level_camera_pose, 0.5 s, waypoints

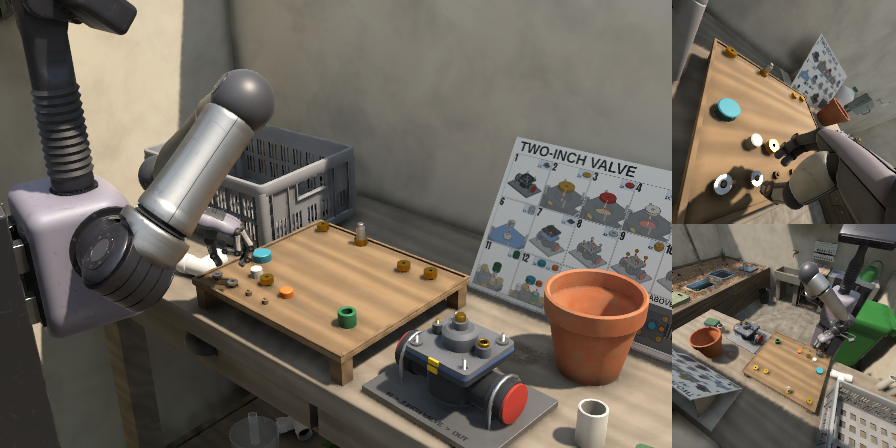R -217 655 1272, 4 100 0, 100 -4 -2, 30, tips 13 18 105, 20 60 105, 5 60 105, -8 34 56. Base. Camera 768, -2 42 91, 100 4 0
R446664568504600500600496498030t500500500i500500500m500500500r500500500 B500500500

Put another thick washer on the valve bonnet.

R446674568504600500600496498030t500500501
